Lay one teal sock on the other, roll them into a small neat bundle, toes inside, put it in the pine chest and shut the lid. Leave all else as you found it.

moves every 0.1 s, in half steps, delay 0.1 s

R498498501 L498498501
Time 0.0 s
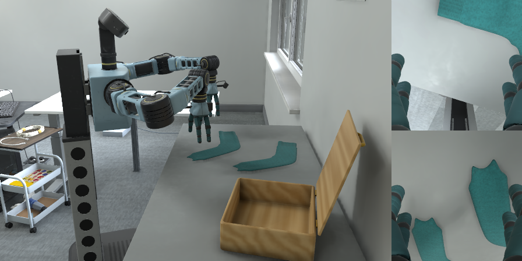C519 R500628607500600500472500596112t519434631i519566631m481566631r481434631e466585540 L513627688500600500528500404112t519566631i519434631m481434631r481566631e456582739

R498494501 L498494501
R498480501e503482501 L496480502e501482497
R496460502e503464501 L496462502e500464500
R496442502e503446501 L496442502e500446500
R496430502e503438503 L496430502e501436497
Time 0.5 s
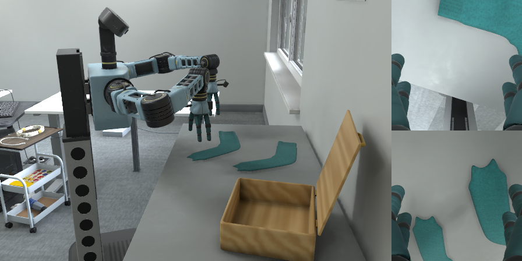C519 R500626607500600500472500596112t519434631i519566631m481566631r481434631e466583540 L513625688500600500528500404112t519566631i519434631m481434631r481566631e456579739

R496430502e503436503 L496428502e501436497
R498434501e503436501 L498434501e501438497
R498446501e501438502 L499448503e502444499
L499466503e500460500
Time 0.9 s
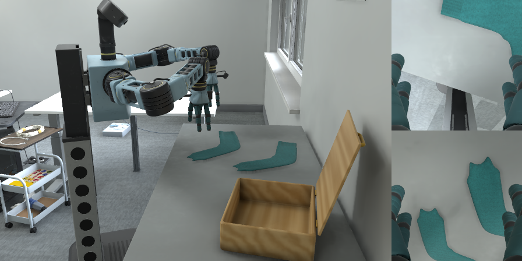C519 R500616607500600500472500596112t519434631i519566631m481566631r481434631e466574540 L513615688500600500528500404112t519566631i519434631m481434631r481566631e456570739

hold
hold
hold
hold
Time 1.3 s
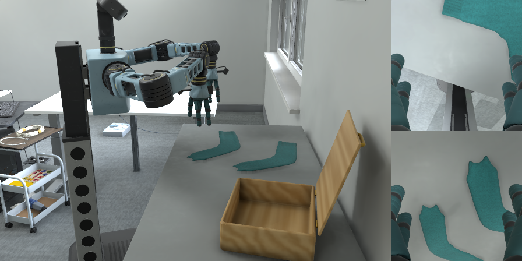C519 R500612607500600500472500596112t519434631i519566631m481566631r481434631e466568540 L513611688500600500528500404112t519566631i519434631m481434631r481566631e456565739

hold
B502499497
B508495487
B517489472
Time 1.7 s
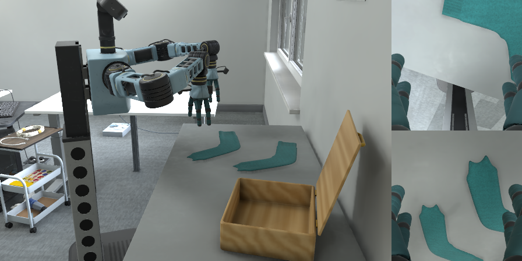C519 R500612607500600500472500596112t519434631i519566631m481566631r481434631e466568539 L513610688500600500528500404112t519566631i519434631m481434631r481566631e457565739

R504500498 L503502497 B526483457
B534477444
B540472434
B543469427
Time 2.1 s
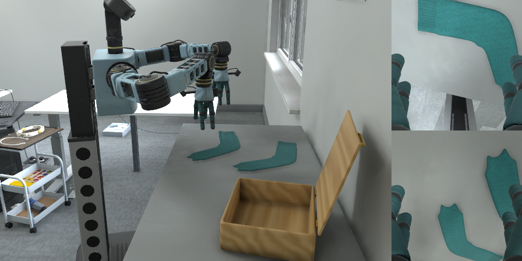C519 R507612589500600500486500599112t519434631i519566631m481566631r481434631e464568524 L531611668500600500515500401112t519566631i519434631m481434631r481566631e487565722

B544469425
B543470426
B540472432
B535475440
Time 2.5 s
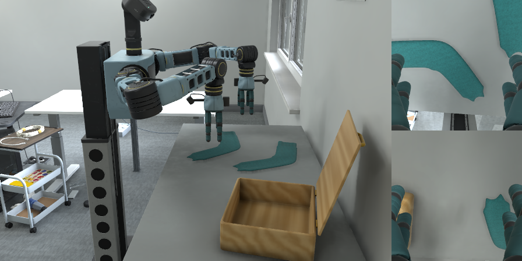C519 R512612562500600500504500600112t519434631i519566631m481566631r481434631e458568509 L551611634500600500496500400112t519566631i519434631m481434631r481566631e513565701

B528480453
B520487467
B510494483
hold
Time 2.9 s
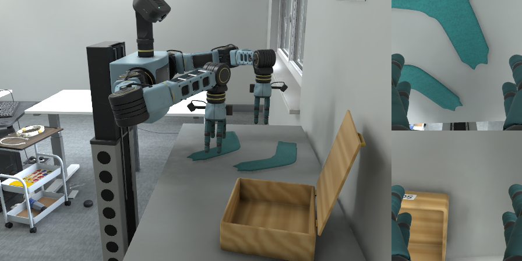C519 R513612539500600501519499598112t519434631i519566631m481566631r481434631e451568495 L561611605500600501481501402112t519566631i519434631m481434631r481566631e534565677

hold
hold
hold
hold
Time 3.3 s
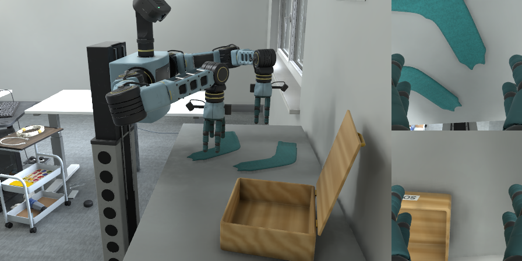C519 R512611540500600500519500598112t519434631i519566631m481566631r481434631e451568495 L561610606500600500481500402112t519566631i519434631m481434631r481566631e534565677

hold
hold
hold
R497498503
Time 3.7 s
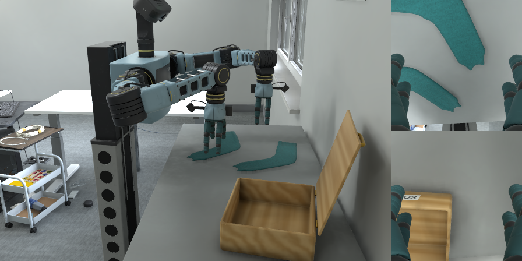C519 R512612540500600500519500598112t519434631i519566631m481566631r481434631e451568495 L561611606500600500481500402112t519566631i519434631m481434631r481566631e534565677

hold
hold
hold
R510504524500478500500t500502500i500498500m500498500r500502500 L511506521t500498500i500502500m500502500r500497500
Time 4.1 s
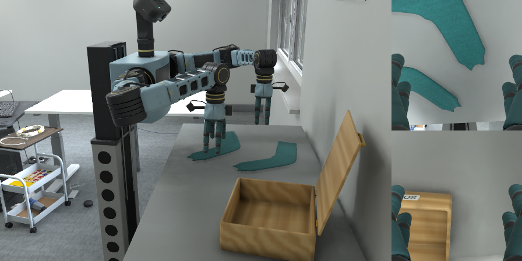C519 R512612540500600500519500598112t519434631i519566631m481566631r481434631e451568495 L561611606500600500481500402112t519566631i519434631m481434631r481566631e534565677

R521512545500454500500t500512500i500488500m500488500r500512500 L523512540500502500500t500488500i500512500m500512500r500488500
R533518564500434500500 L534518557t500488500r500488500
R537520574500426500500t500511500i500489500m500489500r500511500 L539522564t500489500i500511500m500511500r500489500
R538520575500424500500t500511499i500490499m500490499r500510499 L542522565500502500500t500489500i500511500m500511500r500489500
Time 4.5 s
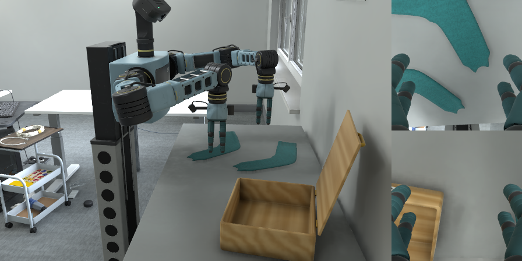C519 R515613546499600500497500600095t519445631i519556632m481556632r481444632e460568497 L565613611500600500480500402095t519555631i519444631m481444631r481556631e534566682

R536518576501424497500t500511500i500489500m500489500r500511500 L539522564t500489500i500511500m500511500r500489500
R536520576501424497500t500511500i500489500m500489500r500511500 L539520564500502500500t500489500i500511500m500511500r500489500
R538520575501424497500t500512500i500488500m500488500r500512500 L539522564500502500500t500489500i500511500m500511500r500489500
R538520575500422500500t500512500i500489500m500489500r500511500e579500539 L542522565499504498500t500489500i500511500m500511500r500489500
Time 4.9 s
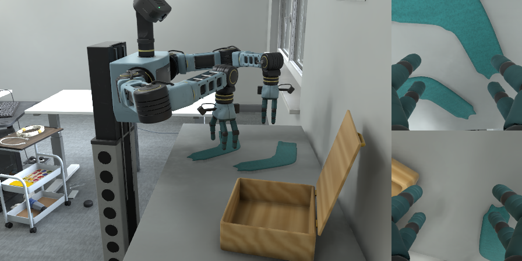C519 R521616556500600500462500593074t519456631i519546631m481546631r481454631e469568500 L570616619500600500479500402074t519544631i519454631m481454631r481546631e534567687

R538520575500422500500t500512500i500489500m500489500r500511500e576498542 L542522565t500489500i500511500m500511500r500489500
R538520575501422497500t500512500i500488500m500488500r500512500 L541520563t500488500i500511500m500511500r500489500
R535520574501424497500t500512500i500488500m500488500r500512500 L539520564500502500500t500488500i500512500m500512500r500488500
R535520574501424497500t500511500i500488500m500488500r500512500 L539520564t500488500i500512500m500512500r500488500
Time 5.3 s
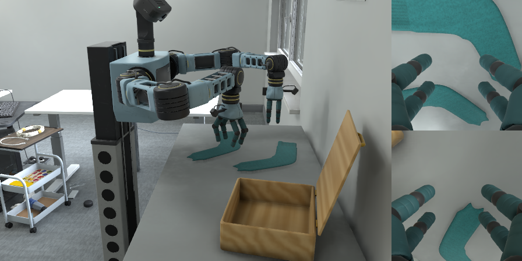C519 R528620569499600500424500566044t519472631i519532632m481532632r481468631e484568508 L578620630500600500478500403045t519529632i519468632m481468632r481532632e533569694

R537520574502424499500t500506500i500492500m500492500r500511500 L539522564502502499500t500494500i500512500m500512500r500489500
R537520574502424499500t500503500i500494500m500494500r500506500 L539522564502502499500t500496499i500506499m500506499r500494499
R536520572502424499500t500503499i500495499m500495499r500504499 L539522562t500498499
R535520570501424497500t500509497i500487496m500487496r500511496 L537522558500502500500t500494499i500507498m500507498r500493498
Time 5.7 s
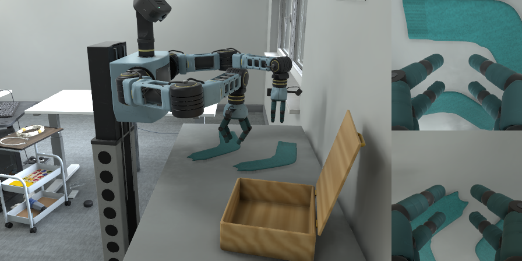C519 R533623580499600500405499530026t519480631i519522631m481522631r481479631e494570517 L584623640500600500477500403025t519520631i519479631m481479631r481521631e532571697

R534522566501422497500t500501500i500498500m500498500r500502500 L536522555499502498500t500501500i500501500m500501500r500499500
R531524559501422497500t500498501 L531524550499504498500t500496499i500508498m500508498r500492498
R527530554501426497500 L528530547t500502501i500499501m500499501r500501501
R524550548501442497500 L526552543
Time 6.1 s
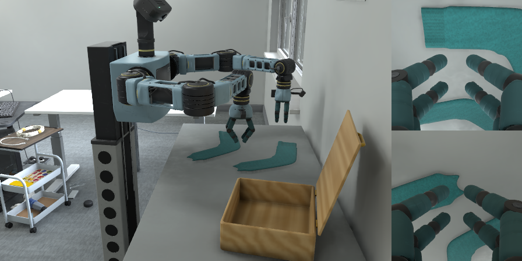C519 R539627590499600500401499489019t519482631i519518631m481518631r481483631e500572525 L590627648500600500475500403018t519517630i519483630m481483630r481517630e532573699

R523574545501462497500i500501500m500501500 L525574539t500502501
R516586533r500499500 L519586529
R509582518 L509582518
R502558506 L502558506
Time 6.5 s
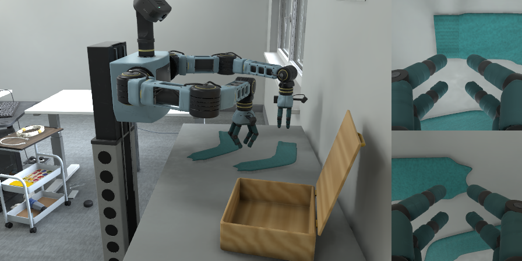C519 R542636596499600500405499469022t519481631i519519631m481519631r481482631e503576530 L594636654500600500475500403021t519519631i519481631m481481631r481519631e532576699

hold
L496510500
hold
R497500499500500500500
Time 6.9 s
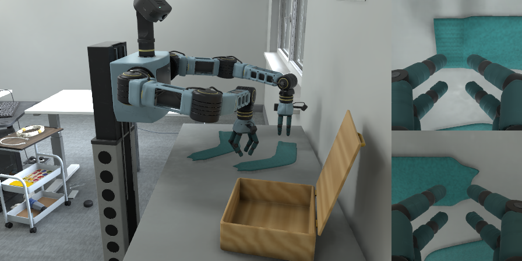C519 R542643597500600500405500468022t519481631i519519631m481519631r481481631e504579531 L594643655500600500475500403021t519519631i519481631m481481631r481519631e531579699

hold
hold
hold
hold
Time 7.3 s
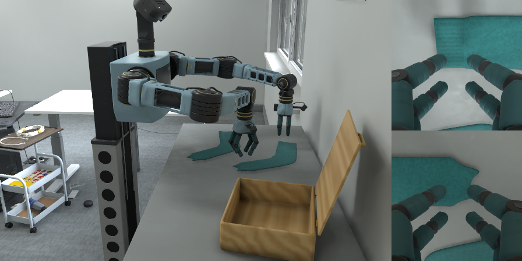C519 R542643597500600500405500468022t519481631i519519631m481519631r481481631e504579531 L594643655500600500475500403021t519519631i519481631m481481631r481519631e531579699

R497498499 L495496498
hold
hold
hold
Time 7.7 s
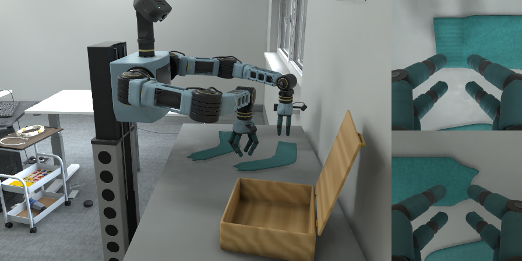C519 R542643597500600500405500468022t519481631i519519631m481519631r481481631e504579531 L594643655500600500475500403021t519519631i519481631m481481631r481519631e531579699

hold
R497524499 L508522499
R496548500 L518546497
R495570498 L522570495
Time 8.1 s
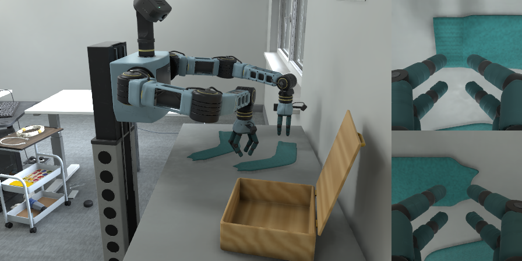C519 R542644597500600500405500468022t519481631i519519631m481519631r481481631e504579531 L594643655500600500475500403021t519519631i519481631m481481631r481519631e531579699

R495576498e499530507 L517576495
R495566498e502522510 L510566498
R496550500e501518508 L504550498
L498530501
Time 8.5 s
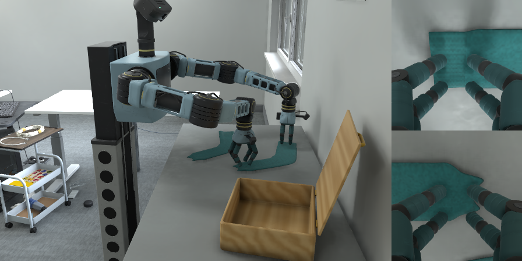C519 R542654597499600500405500468022t519481631i519519631m481519631r481481631e504584533 L597654654500600500475500403021t519519631i519481631m481481631r481519631e532584693

R498514501
R497512499
hold
Lt500501500
